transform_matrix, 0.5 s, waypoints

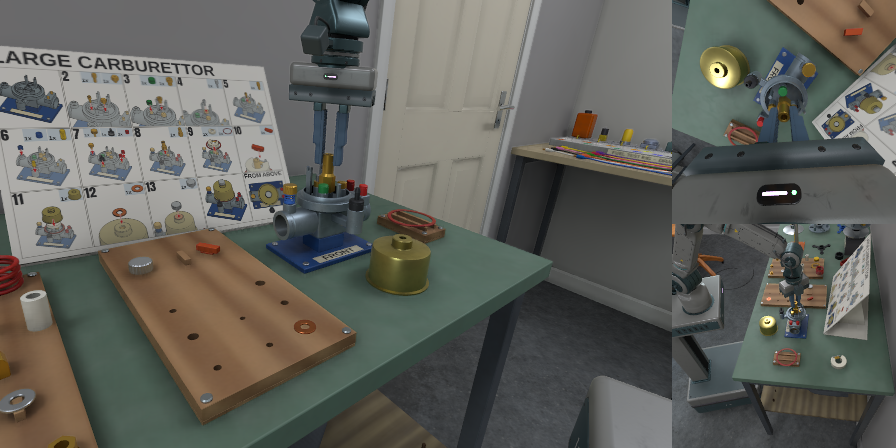R 529 -241 131, 0 0 -100, 94 35 0, 16. Camera 236 237 243, 46 -81 -36, -85 -52 7
matrix: -0.346 0.938 0.000 0.529 0.938 0.346 -0.003 -0.241 -0.003 -0.001 -1.000 0.131; gripper: 0.016

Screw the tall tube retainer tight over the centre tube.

matrix: 0.708 0.707 -0.002 0.528 0.707 -0.708 -0.001 -0.241 -0.002 -0.001 -1.000 0.131; gripper: 0.012
